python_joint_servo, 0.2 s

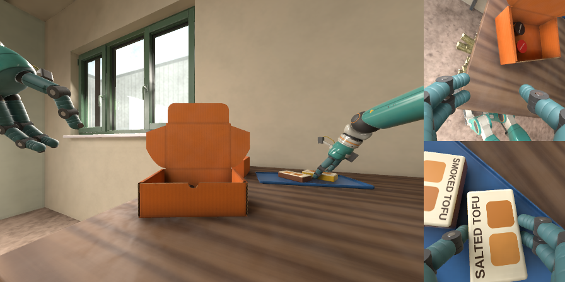R joints 106 66 -92 36 -46 52 -145, 757 -437 29, 51 26 -82, 57 -81 10, 56, tips 0 -37 145, 12 36 147, -12 36 146. L joints 88 119 -52 124 -49 55 -68, 439 281 177, 29 -50 -82, -15 -87 47, 60, tips 0 40 145, 12 -38 147, -12 -38 146. Torso joints 366. Base. Head 0 0. Camera 183 0 161, 100 0 0, 0 -100 0
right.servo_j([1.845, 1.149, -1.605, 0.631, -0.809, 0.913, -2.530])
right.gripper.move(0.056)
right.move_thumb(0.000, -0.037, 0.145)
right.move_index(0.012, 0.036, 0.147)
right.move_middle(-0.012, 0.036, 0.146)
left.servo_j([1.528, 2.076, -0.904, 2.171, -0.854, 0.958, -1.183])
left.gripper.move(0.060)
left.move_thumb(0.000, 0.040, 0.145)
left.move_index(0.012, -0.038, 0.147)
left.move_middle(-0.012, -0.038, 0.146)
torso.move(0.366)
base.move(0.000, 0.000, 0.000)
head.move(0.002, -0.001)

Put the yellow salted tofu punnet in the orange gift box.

right.servo_j([1.880, 1.167, -1.610, 0.647, -0.826, 0.937, -2.507])
right.gripper.move(0.041)
right.move_thumb(0.000, -0.028, 0.144)
right.move_index(0.012, 0.029, 0.146)
right.move_middle(-0.012, 0.029, 0.145)
left.servo_j([1.528, 2.076, -0.905, 2.172, -0.854, 0.957, -1.184])
left.gripper.move(0.061)
